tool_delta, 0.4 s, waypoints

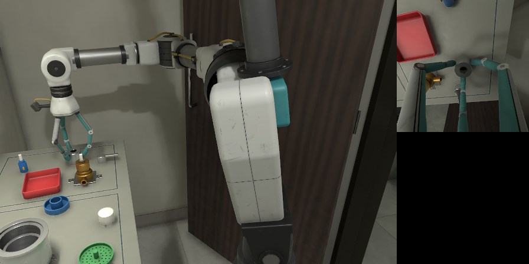R -407 517 902, -1 100 0, 34 0 94, 43, tips 0 -27 198, 25 15 199, -24 15 199. Base. Camera 548, 0 44 90, 100 0 0

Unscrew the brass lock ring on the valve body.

R500500484500500507513t500493501i506503500m494503500 B500500500
